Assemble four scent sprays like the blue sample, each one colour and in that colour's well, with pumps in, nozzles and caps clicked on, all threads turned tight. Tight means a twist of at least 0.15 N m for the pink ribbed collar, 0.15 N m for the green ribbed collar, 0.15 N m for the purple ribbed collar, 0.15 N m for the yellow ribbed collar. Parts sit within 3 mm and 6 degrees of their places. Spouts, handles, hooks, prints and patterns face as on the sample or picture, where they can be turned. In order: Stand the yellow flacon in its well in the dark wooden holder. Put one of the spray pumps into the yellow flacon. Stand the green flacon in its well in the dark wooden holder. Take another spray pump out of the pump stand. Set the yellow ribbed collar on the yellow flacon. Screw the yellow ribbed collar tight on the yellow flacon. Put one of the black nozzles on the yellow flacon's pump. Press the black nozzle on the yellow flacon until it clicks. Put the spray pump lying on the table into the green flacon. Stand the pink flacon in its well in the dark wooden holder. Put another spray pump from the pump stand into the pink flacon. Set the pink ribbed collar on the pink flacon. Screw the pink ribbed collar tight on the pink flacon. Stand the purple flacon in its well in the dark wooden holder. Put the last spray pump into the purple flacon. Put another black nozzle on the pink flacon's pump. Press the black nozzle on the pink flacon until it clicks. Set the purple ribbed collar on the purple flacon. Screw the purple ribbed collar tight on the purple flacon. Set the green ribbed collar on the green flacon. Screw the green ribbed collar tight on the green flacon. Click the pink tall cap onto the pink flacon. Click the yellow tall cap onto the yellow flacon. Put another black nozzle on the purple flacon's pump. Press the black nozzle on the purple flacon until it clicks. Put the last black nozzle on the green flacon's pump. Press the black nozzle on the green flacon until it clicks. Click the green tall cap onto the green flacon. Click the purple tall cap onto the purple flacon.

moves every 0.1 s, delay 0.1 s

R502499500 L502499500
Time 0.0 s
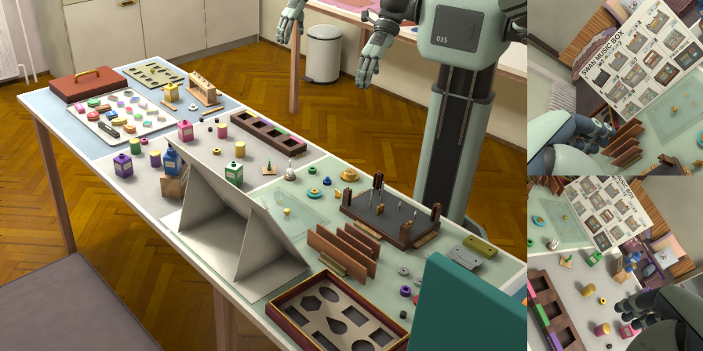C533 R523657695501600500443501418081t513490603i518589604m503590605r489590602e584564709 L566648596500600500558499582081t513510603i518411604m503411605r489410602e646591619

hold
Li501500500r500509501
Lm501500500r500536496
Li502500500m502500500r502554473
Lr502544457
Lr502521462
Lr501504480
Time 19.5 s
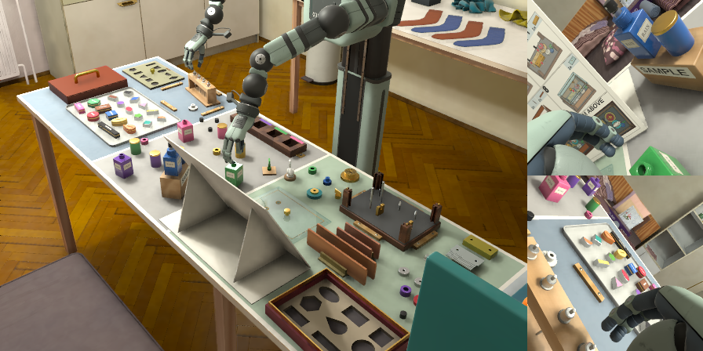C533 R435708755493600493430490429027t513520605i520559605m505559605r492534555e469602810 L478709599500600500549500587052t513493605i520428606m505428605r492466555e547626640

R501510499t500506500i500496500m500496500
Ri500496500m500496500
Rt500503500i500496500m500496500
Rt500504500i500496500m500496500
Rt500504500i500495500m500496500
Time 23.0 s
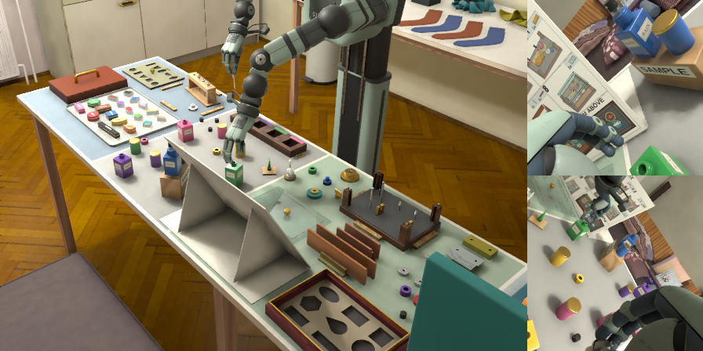C533 R475687696496600492460491409005t513530604i520547605m506548606r492535551e491576749 L478709598500600500549500587052t513493605i520428606m505428605r492466555e548626640

R515511489500497500500
R507510496t500505499m499496498r500500499
R502507500499499500500
hold
hold
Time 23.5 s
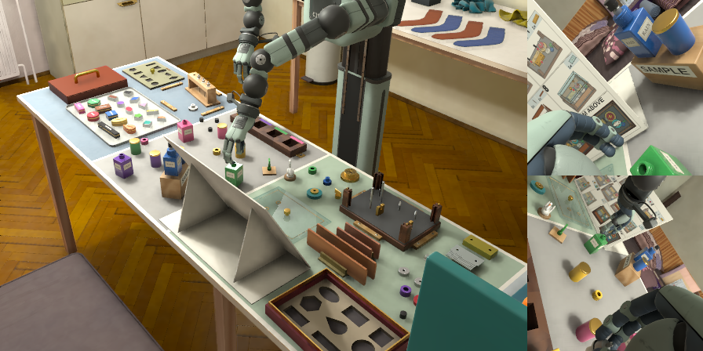C533 R483693689496600491465491407005t513530604i520547605m505548605r492535550e493580740 L478709598500600500549500587052t513493605i520428606m505428605r492466555e548626640

hold
hold
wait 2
R499499501 L500499502
R499499502
hold
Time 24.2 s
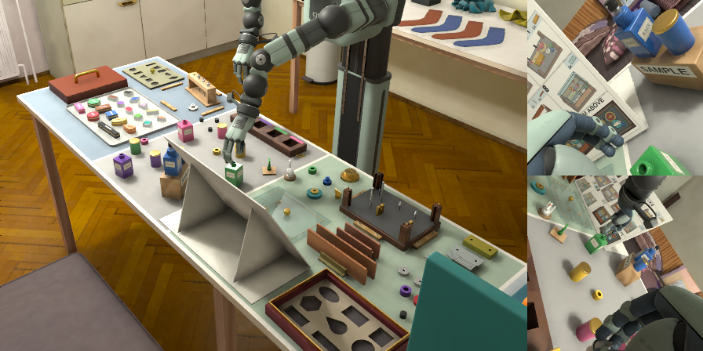C533 R483693690496600491466490407005t513530605i520547605m505548605r492535550e492580740 L478709598500600500549500587052t513493605i520428606m505428605r492466555e547626640

hold
hold
R501501500501500501500
R502503500503500502500
R502506501503500502500
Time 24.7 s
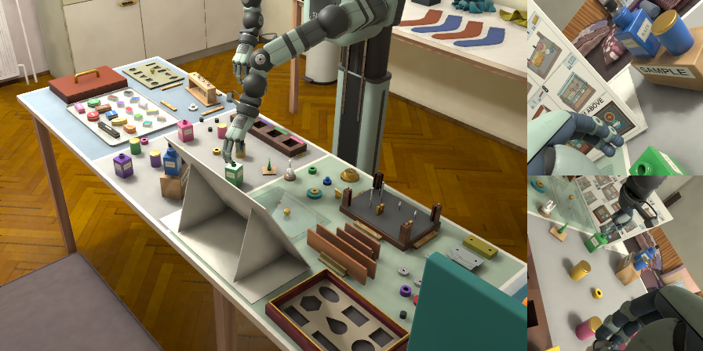C533 R483693690495600492466491407005t513530605i520547605m505548605r492535550e493580740 L478709599500600500549500587052t513493605i520428606m505428605r492466555e547626640

R502508501503500502500
R501512501
R501515501
R500518501
R500521501
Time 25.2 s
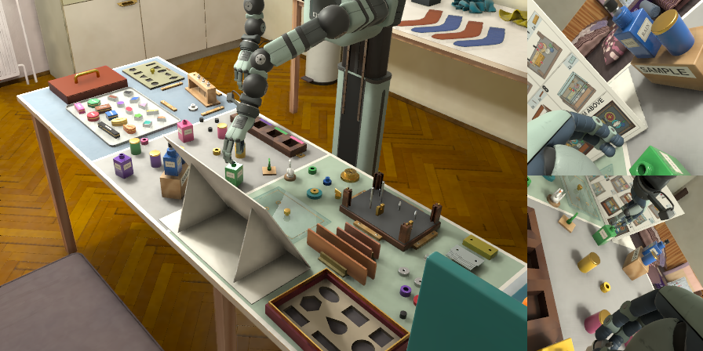C533 R483700690493600496466494406005t513530605i520547605m505548605r492535550e494584734 L478709599500600500549500587052t513493605i520428606m505428605r492466555e547626640

R501521501
R501519501
R501514501
R501508501
R500503501 L501498502
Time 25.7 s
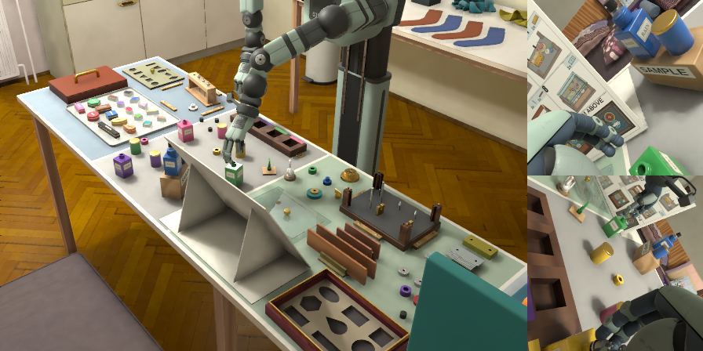C533 R483710690493600496466494406005t513530605i520547605m505548605r492535550e489594728 L478709599500600500549500587052t513493605i520428606m505428605r492466555e547626640

hold
hold
hold
Rt500502499m500499499
R501498501t500501500i500499500m500499500
Rt500499500i500501500m500501500
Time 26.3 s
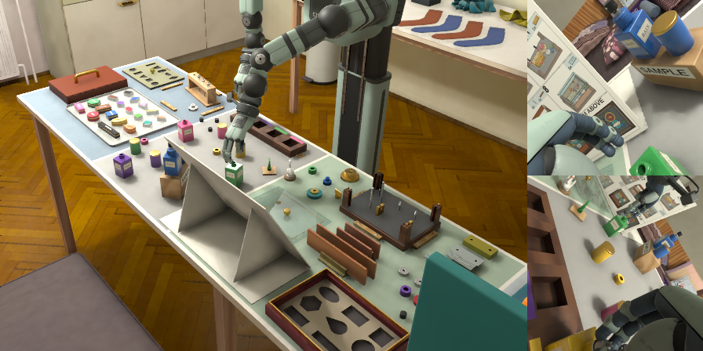C533 R483710690493600496466494406005t513530605i520547605m505548605r492535550e489594728 L478709599500600500549500587052t513493605i520428606m505428605r492466555e547625640

Rm500501500
Rt500499500i500502500m500501500
Rt500499500i500502500m500502500
Rt500495500i500505500m500505500
Rt500492500i500508500m500508500r500499503
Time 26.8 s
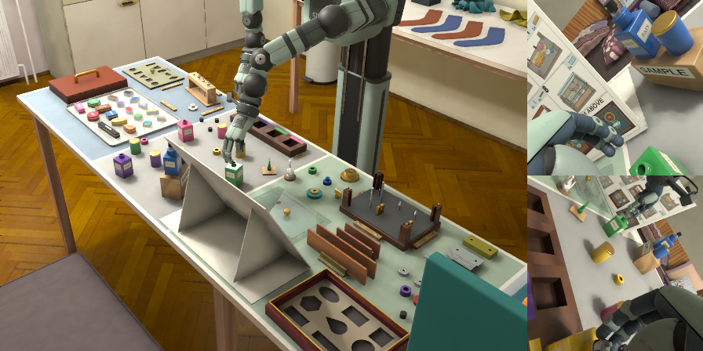C533 R483710690493600496466494406008t512528605i520549605m505550605r492535550e489594728 L478709599500600500549500587052t513493605i520428606m505428605r492466555e547625640

Rr500499504 L500501501
Rt500496500i500505500r500499504 L499503501
Rr500500503 L499508500
L499513500
L499518501500500501500
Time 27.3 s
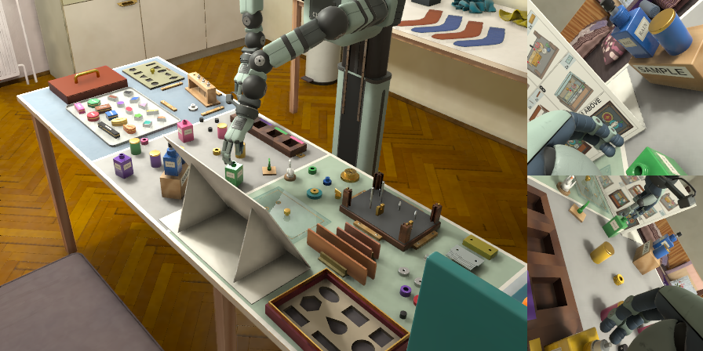C533 R483710690493600496466494406024t512521605i520557605m505557605r492534554e489594728 L477711598500600500549500587052t513493605i520428606m505428605r492466555e547627640

Rm501500500 L500520501i500501500m500502500
L501516501t500496500i500504500m500505500
L501510501m500505500
L501504502i500504500m500505500
Lt500496500i500505500m500505500
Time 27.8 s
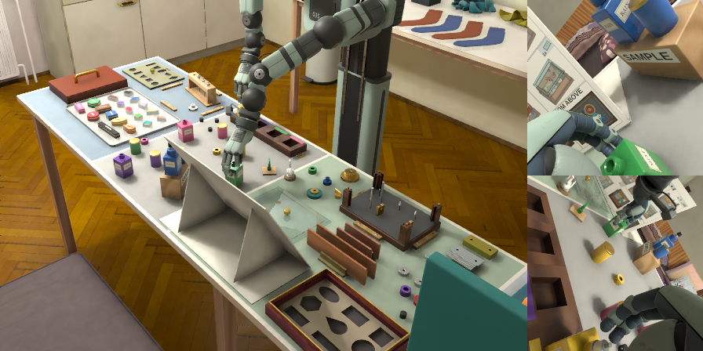C533 R483710690493600496466494406024t512521605i520558605m506557605r492534555e489594728 L477720598500600500549500587047t513491605i520431606m505432605r492466555e545634642

Li500505500m500505500
Lt500496500i500505500m500505500
L501499501t500496500i500506500m500505500
Lt500500499i500506500m500501500
Lt500499500i500501500m500501500
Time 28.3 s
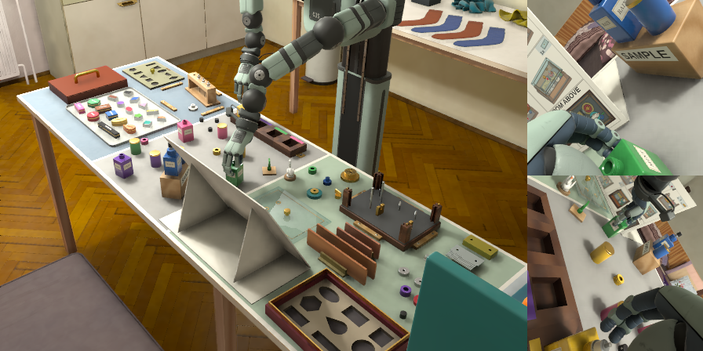C533 R483710690493600496466494406024t512521605i520558605m506557605r492534555e489594728 L477720599500600500549500587037t513487605i520438606m505438606r492466555e545634642

L501499501t500490499i500503499m500504499r500500499
L501498501t501480496i499506498m500508497r500500497
R500497501 L501493502t502476494i499510497m500510496
R500493501 L502486503t502478495
R500487502 L504478507500501500500t502478495i499512497m500512496r500500498e507486494
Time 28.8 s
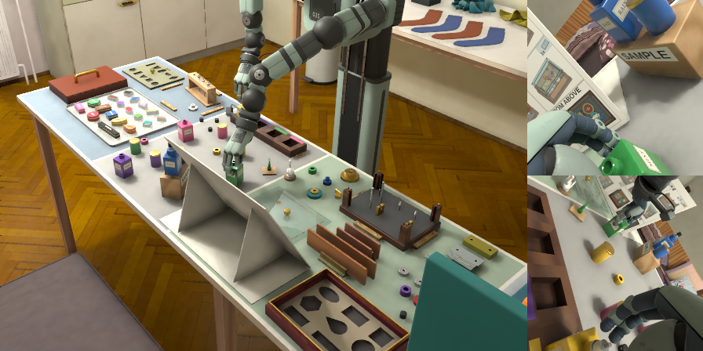C533 R483709690493600496466494406024t512521605i520558605m506557605r492534555e489594728 L477719599500600500549500587034t513485604i520439605m505439605r492466553e545633641

R499482504500501500500 L507470512500502500500r500500498
R494482509500502500500 L511466520500503500500r500500498
R485484515500504500500t500499500i499501500m500501500 L515465529500505500500
R475490523500506499500i499502500m500502500 L517470536500507500500r500500498
R466495529499508499500 L518477540500507500500
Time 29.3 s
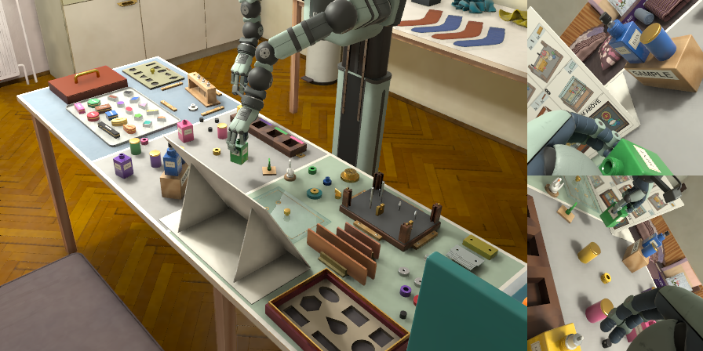C533 R479701693493600496463494407025t512521605i520558605m506558605r492534555e490586735 L481704607499600500553500585034t513485605i520439605m506439605r492466550e553619637

R462500534498508500500i500501500 L520485542500507499500
R461502537498508500500 L522491544500508499500r500499499e513487497
R463502540499509499500 L522496546500509500500e510492498
R466501541499509500500 L523501546500509500500e505494500
R470500543499509500500 L523506545500508500500r500499499e499497502
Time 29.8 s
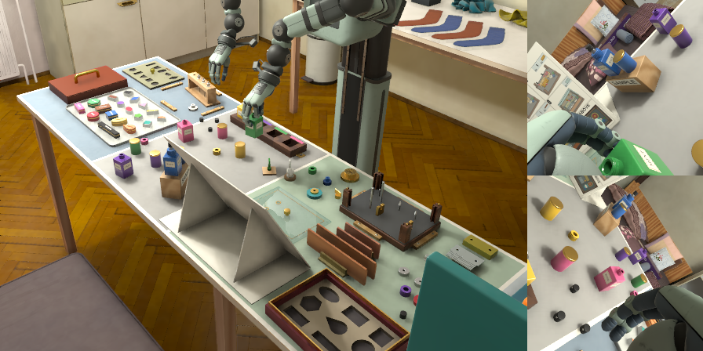C533 R459701712494600495449493415027t512520605i520559605m506559605r492534555e475587754 L492696630499600499565501576034t513485605i520439605m506439605r492465548e562608635

R472501546499508500500 L522511544500508500500e493501503
R475502548499508500500 L520517541500508500500e487506505
R479503548499509500500 L519521538500507500500e483511506
R484503542499508500500 L516521531500505499500
R489503534499507500500 L512519522500504500500
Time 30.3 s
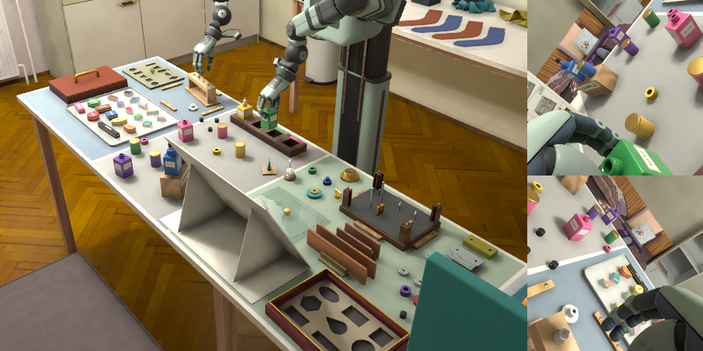C533 R444702737494600494435491424027t512520605i520559605m506559605r492534555e468590778 L504704653499600499576502565034t513485605i520439605m506439605r492464547e557609637

R494503523 L508515513500503500500
R498502512500502501500 L505510506
R500501504500502501500
R501500501500501500500 L501501500
hold
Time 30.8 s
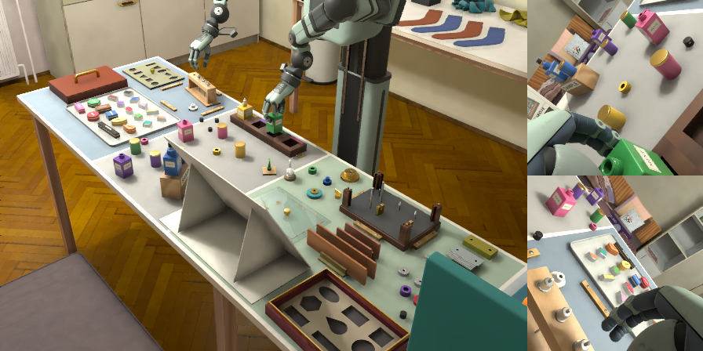C533 R441704748493599493430490430027t512520605i520559605m506559605r492534555e467592787 L507711660499600499579501562034t513485605i520439605m506439605r492464547e552614639

L501499500
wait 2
R502499500
R502498499 L502499499
hold
R502499500
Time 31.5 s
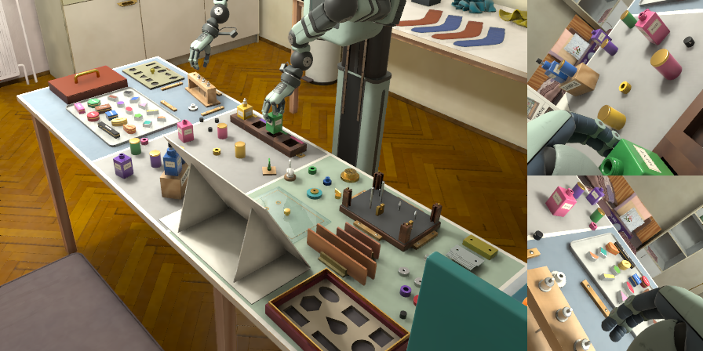C533 R441704748493600493430490430027t512520605i520559605m506559605r492534555e467592787 L507711660499600499578501562034t513485605i520439605m506439605r492464547e552614639

hold
hold
L501501500
L501503500
L501505500501499499500
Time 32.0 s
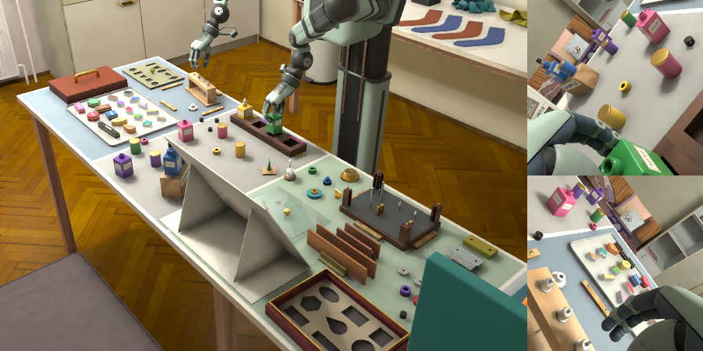C533 R441704748493600493430490430027t512520605i520559605m506559605r492534555e467592787 L507711660499600499578501562034t513485605i520439605m506439605r492464547e552614639

L501507500
L501509500
L502511500
L502511500500500500500
L501510500
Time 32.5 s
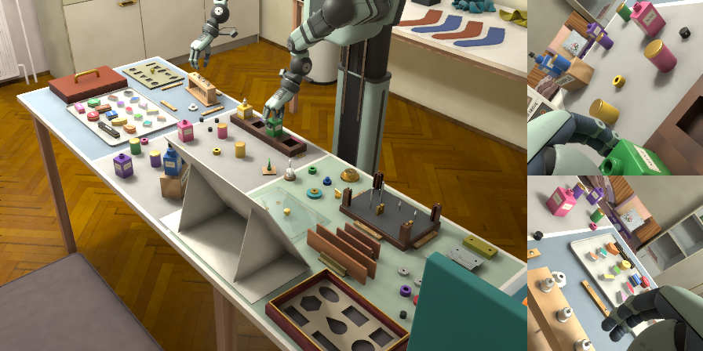C533 R441704748493600493430490430027t512520605i520559605m506559605r492534555e467592787 L507716659500600500578500563034t513485605i520439605m506439605r492464547e551618639

L501506500
L501503500
hold
Lt503477494i499511498m499512497r500499499
hold
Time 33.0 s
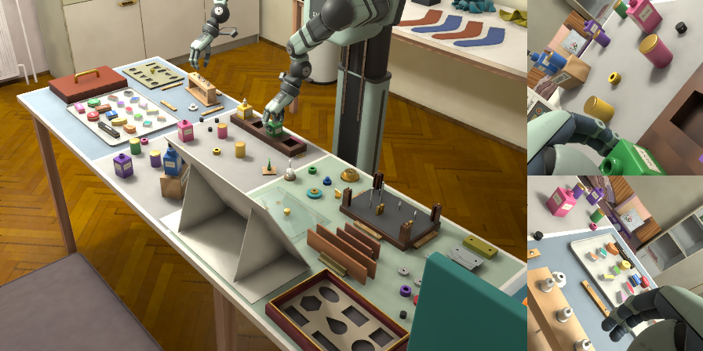C533 R441704748493600493430490430027t512520605i520559605m506559605r492534555e467592787 L507719659500600500578500563033t513486605i520439605m506440605r492464547e550620639

hold
Lt501488498i499506499m499506498
L502500500t499500500i500500499m501500500r500501501
Li500499500m500499500
Lt500501500i500499500
Li500499500m500499500
Lt500501500i500499500m500499500
Lt500504500i500495500m500494500
L501499500t500506499i500493500m500491499r500501504
Lt500504500m500493500r500502505
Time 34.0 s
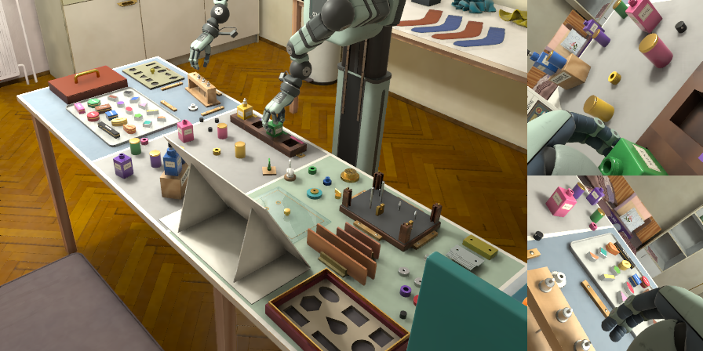C533 R441704748493600493430490430027t512520605i520559605m506559605r492534555e467592787 L507719659501600500578500563043t513490605i520435605m506435606r492465547e550620639

R500501499 Li500496500r500502505
R499504497 Lt499500500r500500504
R498509495 Lr500500503
R497515494
R497517495t500505500i500497500m500496500
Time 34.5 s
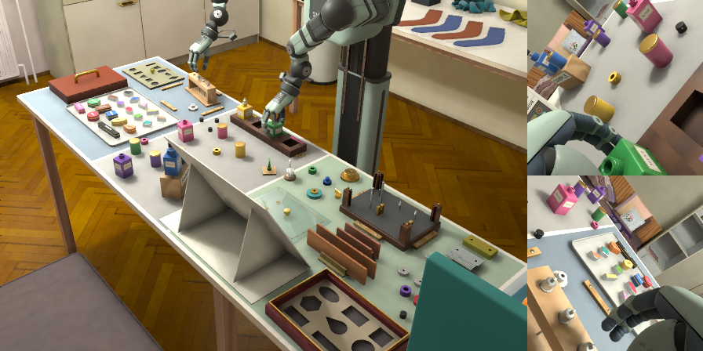C533 R440707746493600493430490430027t512520605i520559605m506559605r492534555e465594786 L507719659500600500578500563051t512493604i520430605m506429606r492466554e550620639

R499514498t500506500i500496500m500494500 Lr500500501
R501509500t500506500i500496500
Rt500506500i500496500m500494500
Rt500506500i500496500m500494500
Rt500506500i500496500m500494500
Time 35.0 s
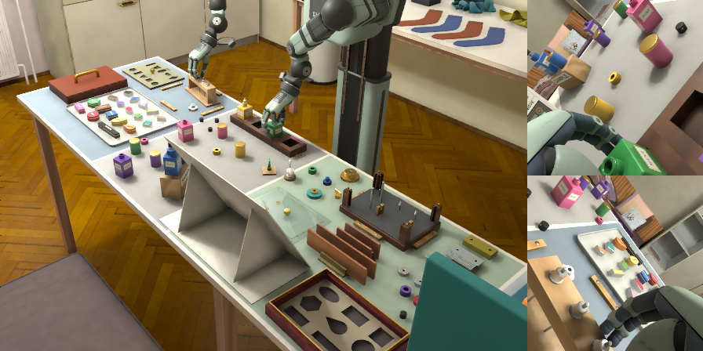C533 R439712746493600493430490430015t512526605i520554605m506552606r492534555e462601785 L507719660500600500578500563051t512492604i520430605m506429606r492466556e550620639

Rt501507499i500495500m500494499
R500501499t501508499i500495500m500496500
Rt500505499i500495500m499499499
Rt500502499i500495500
Rt501506498i500499499m499496498
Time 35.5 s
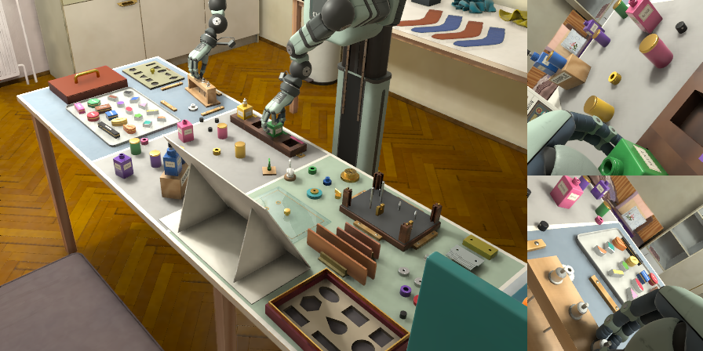C533 R439713746493600493430490430006t512530605i520548606m505548606r492534555e462601785 L507719659500600500578500563050t512492604i520430605m506429606r492466556e550620639

Rt501508498i499499499m500495499r500500498
Rm500495499
R501498500m500496499r500500498 L501498500
R501495500i500498499r500500498 L501494500
R501488500t500506498r500500498 L502489500
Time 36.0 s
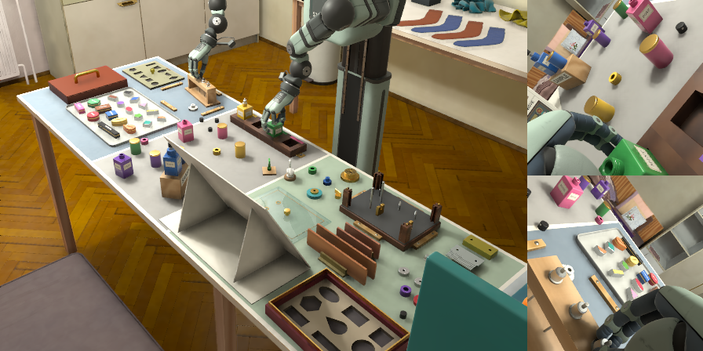C533 R439712746493600493430490430005t513531605i520549605m505547606r492534553e462601785 L507718659501600500578500563050t512492604i520430605m506429606r492466556e550620639

R502480500 L503483500e506490498
R503474500r500501499 L506479495
R502469500 L510479487
R503468499 L517483478
R504467496500499500500 L524488468
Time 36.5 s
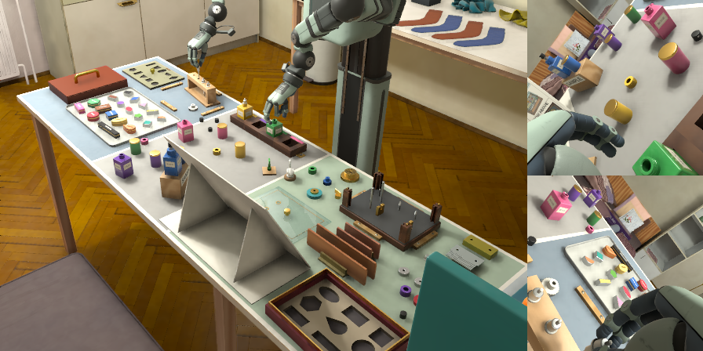C533 R439700746493599493430490430005t513531605i520549605m505547606r492535551e468590785 L510709656500600500578500563051t512492604i520430605m506429606r492466556e556613636

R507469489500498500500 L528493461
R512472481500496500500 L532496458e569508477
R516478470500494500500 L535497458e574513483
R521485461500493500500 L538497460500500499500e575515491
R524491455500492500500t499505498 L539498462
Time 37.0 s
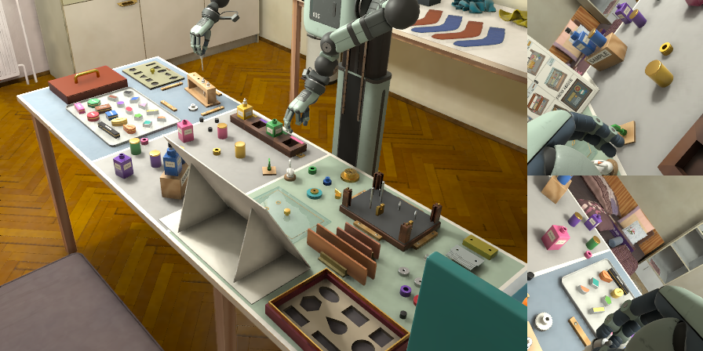C533 R444685735493599492435490425005t513531605i520549605m505547606r492535551e480577779 L526705634500600500578500563051t512492604i520430605m506429606r492466556e590614624

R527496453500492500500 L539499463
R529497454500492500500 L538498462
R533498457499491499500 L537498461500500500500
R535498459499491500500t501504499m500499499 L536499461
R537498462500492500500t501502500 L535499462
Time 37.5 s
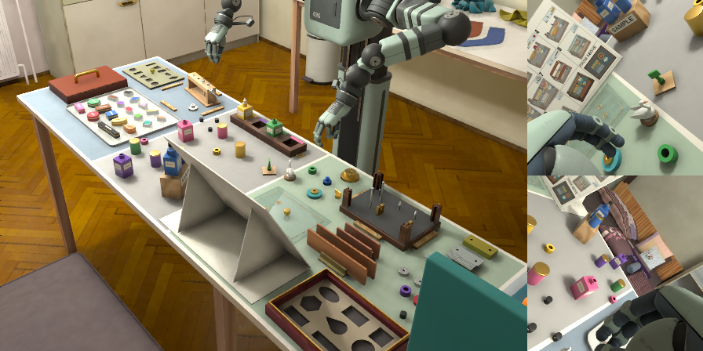C533 R461683709495600491448490415000t512535603i520547604m505544605r492535551e488574759 L547705612500600500578500563051t512492604i520430605m506429606r492466556e628627629

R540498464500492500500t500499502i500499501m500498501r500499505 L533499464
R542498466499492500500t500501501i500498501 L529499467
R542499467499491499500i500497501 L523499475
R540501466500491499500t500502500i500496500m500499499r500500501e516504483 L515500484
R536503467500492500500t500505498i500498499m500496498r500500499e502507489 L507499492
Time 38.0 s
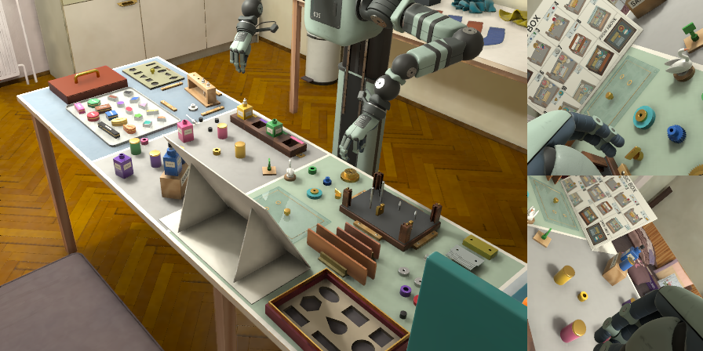C533 R483683689497600491462490408000t513535605i520545606m505543606r492534556e503573742 L562705594500600500578500563051t512492604i520430605m506429606r492466556e641640638

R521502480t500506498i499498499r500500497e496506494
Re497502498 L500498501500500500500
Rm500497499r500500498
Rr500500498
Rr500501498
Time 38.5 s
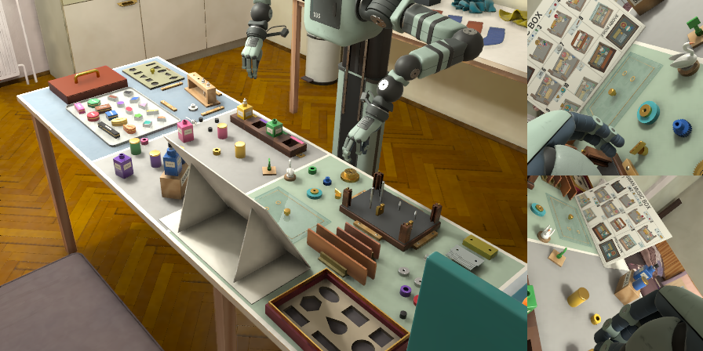C533 R491684681497600491467490406000t513536604i519544605m505542606r492534553e504575739 L563705592500600500578500563051t512492604i520430605m506429606r492466556e642641638

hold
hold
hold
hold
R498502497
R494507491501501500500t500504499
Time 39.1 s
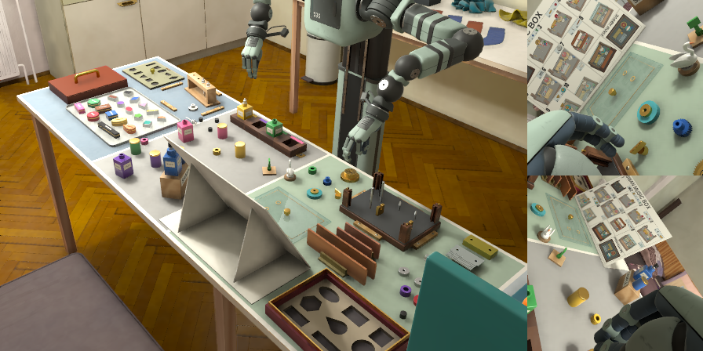C533 R490684681497600490467490406000t513536604i519544605m506542606r492535551e503575739 L563705592500600500578500563051t512492604i520430605m506429606r492466556e642641638

R487513483t500498500i501503500m500503499r500499501
R482519475502501499500t500487501i501513501m500514500r500499503e480523483
R478524468502502499500t500480500i502517500m500516499r500499504e474532481
R475528465502503499500t500481500i500516500m500517500e479537477
R476530464502503499500r500500502e480541477
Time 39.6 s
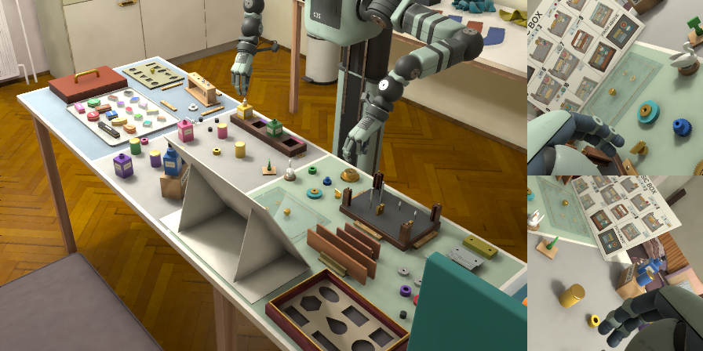C533 R481694667498600494464494407021t513523605i521557606m506555605r492534554e496585732 L563705592501600500578500563051t512492604i520430605m506429606r492466556e642641638

R476532465502503500500e479546480
R476534466502502500500
R477533467501502500500e490552481
R480530470501502500500e492550486
R482525476501502500500
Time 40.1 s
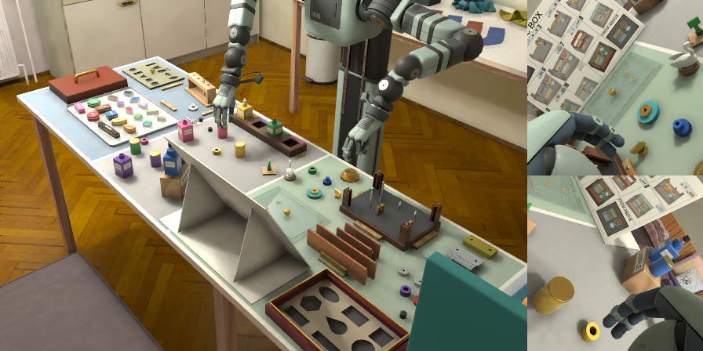C533 R468713648499600499460499408036t513515605i520564606m506563605r492534555e487610720 L563705592500600500578500563051t512492604i520430605m506429606r492466556e642641638

R488518484
R493511491500501500500
R497504497
hold
hold
